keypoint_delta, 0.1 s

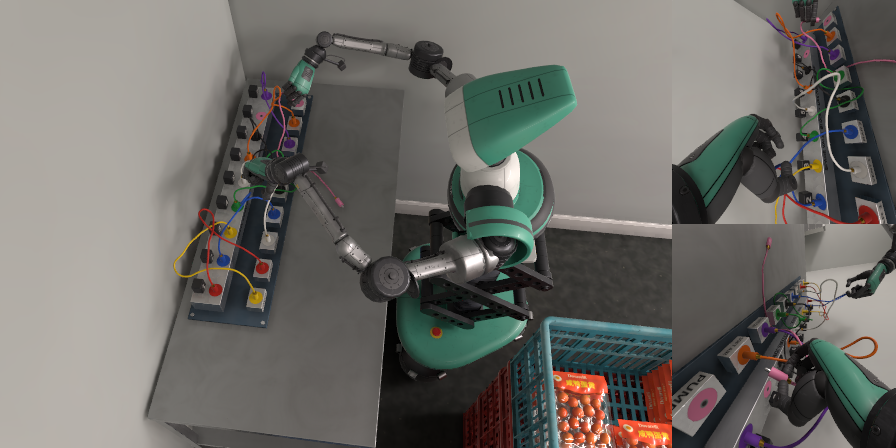R -186 1289 1262, -69 73 1, -2 0 -100, 1, tips 18 36 106, 18 58 108, 7 45 63, -10 43 56, -22 42 51. L -227 1161 810, -39 90 -17, 41 1 -91, 11, tips 17 -29 106, 18 -65 108, 6 -44 74, -10 -40 66, -21 -39 59. Base. Camera 1412, -2 86 52, 100 2 0

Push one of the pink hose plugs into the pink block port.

R481519491477473512474473521t504525482i507473478m500500500r500500500l500500500 L500500500502500496498500504t500500500i499500500m500500499r500500499l500500499 B500500500
